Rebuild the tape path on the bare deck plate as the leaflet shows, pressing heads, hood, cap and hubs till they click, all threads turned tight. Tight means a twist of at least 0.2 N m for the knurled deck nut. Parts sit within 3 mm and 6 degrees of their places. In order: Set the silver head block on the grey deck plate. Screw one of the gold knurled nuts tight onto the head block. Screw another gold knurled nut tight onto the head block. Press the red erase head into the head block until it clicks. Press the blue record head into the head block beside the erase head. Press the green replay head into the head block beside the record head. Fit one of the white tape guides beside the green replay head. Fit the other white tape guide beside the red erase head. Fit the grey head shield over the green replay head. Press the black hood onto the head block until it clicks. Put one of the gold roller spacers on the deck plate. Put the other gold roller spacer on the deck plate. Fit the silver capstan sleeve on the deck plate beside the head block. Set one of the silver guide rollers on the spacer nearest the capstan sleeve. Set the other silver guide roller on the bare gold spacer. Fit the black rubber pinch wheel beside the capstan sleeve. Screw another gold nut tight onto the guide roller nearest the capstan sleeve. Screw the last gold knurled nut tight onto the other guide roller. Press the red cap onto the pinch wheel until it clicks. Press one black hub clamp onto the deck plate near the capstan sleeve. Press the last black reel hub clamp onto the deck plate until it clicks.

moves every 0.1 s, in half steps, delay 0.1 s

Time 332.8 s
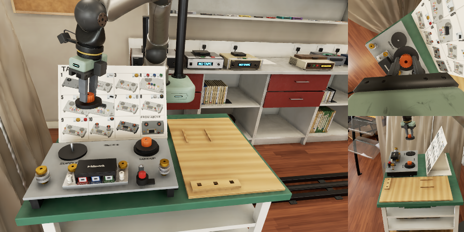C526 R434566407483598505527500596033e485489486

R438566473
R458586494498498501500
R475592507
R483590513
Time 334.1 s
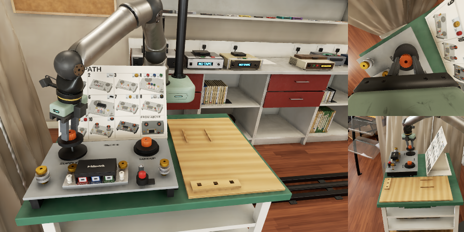C526 R420597405483598504525500597033e475504472

R502510499501498502500
R500510500
R500510500500500500500
R500510500
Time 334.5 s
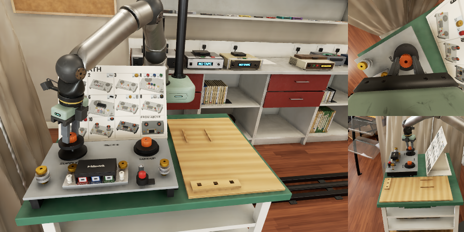C526 R420599404482598504525500597033e476505472

R500512500
R500510500
R500510500
R500510500
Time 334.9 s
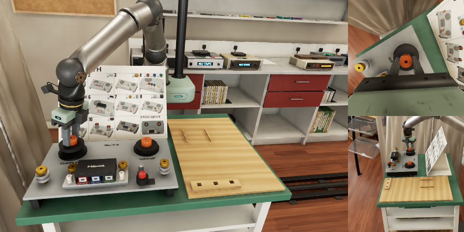C526 R420602404483598504525500597033e476506471

R500512500
R500512500
R500510500
R500510500
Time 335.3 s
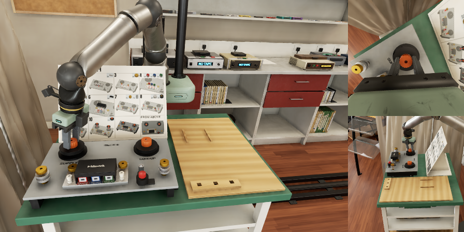C526 R420604404483598504525500597033e475507470

R501510502
R501508502
hold
hold
R500512500
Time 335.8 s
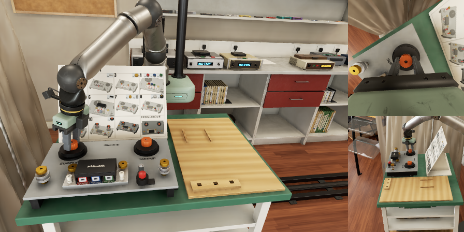C526 R420606404483598504525500597033e475508470

R500520500
R500526500
R500532500
hold
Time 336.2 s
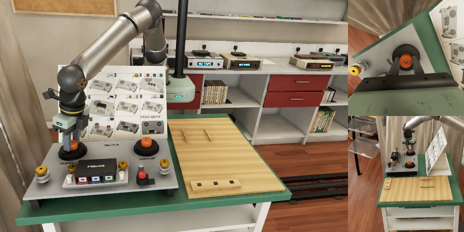C526 R420606404482598504525501597033e475508469

R501526502
R501508502
R502492501
R501488502
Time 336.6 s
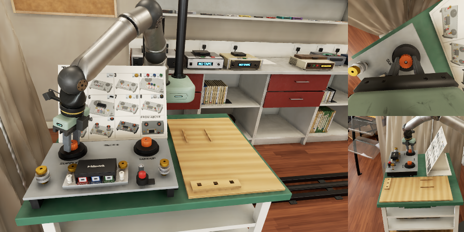C526 R420607404482598504525500597033e475508469

hold
hold
R501498502500500500500
hold
hold
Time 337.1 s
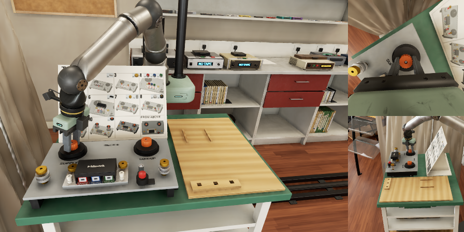C526 R420607404482598504525500597033e475508469

hold
R500500500
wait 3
R500500500500500500510
R500500500500500500507
hold
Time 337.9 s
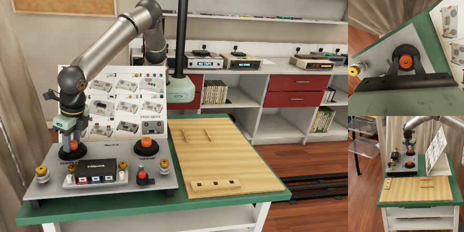C526 R420607404482598504525500597043e475508469

hold
hold
hold
R502478501500500500520
R504454501
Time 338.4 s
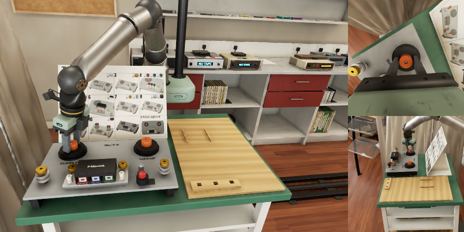C526 R420607404482598504525500597040e475508469

R504442501
R503442503
R507430517
R513418530
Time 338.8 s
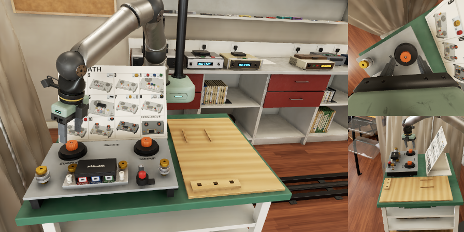C526 R421595405482598504525500597060e476503473

R514414540
R514420542
R510436535502500499500
R507456523
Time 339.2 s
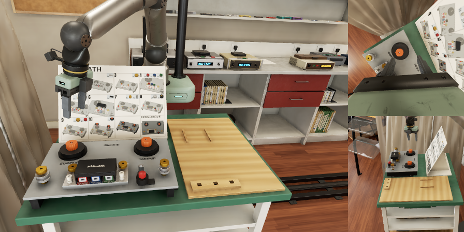C526 R424577413482598504525501597060e480490483

R503480512
hold
hold
hold
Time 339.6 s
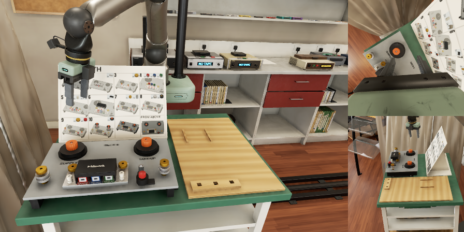C526 R425571416482598504525500597060e480487487

hold
hold
hold
hold
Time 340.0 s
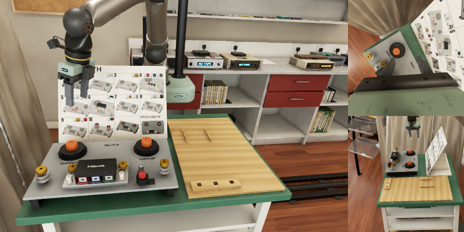C526 R425571416482598505525500597060e480487487

hold
hold
hold
hold
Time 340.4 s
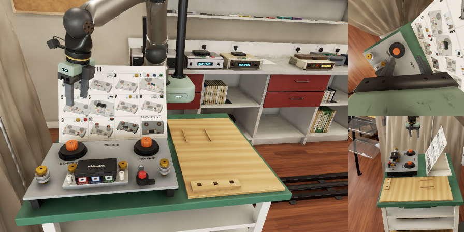C526 R425571416482598505525500597060e480487487

done
